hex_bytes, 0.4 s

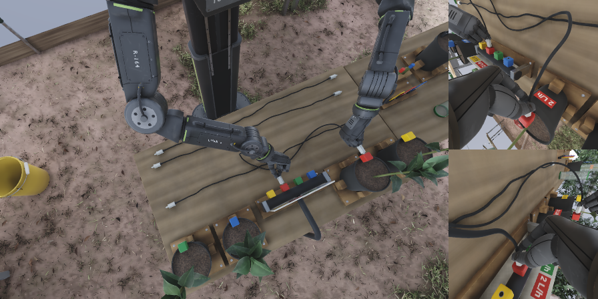R 176 733 122, 18 70 -69, 90 17 41, 0, tips 15 31 105, 15 44 106, 5 37 54, -8 34 48, -18 34 44. L 418 654 207, 59 63 -50, 81 -46 37, 0, tips 16 -30 105, 15 -43 106, 6 -37 53, -8 -34 49, -18 -34 44. Base. Camera 809, -2 96 28, 100 2 0

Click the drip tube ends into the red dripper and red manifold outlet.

7DB80282A800800800FFC8008008008008008008008008008008008007FB80D7F37D4803832800800800FF78008008008008008007FF7F37F87F47F47F37FB7F07F1800800800
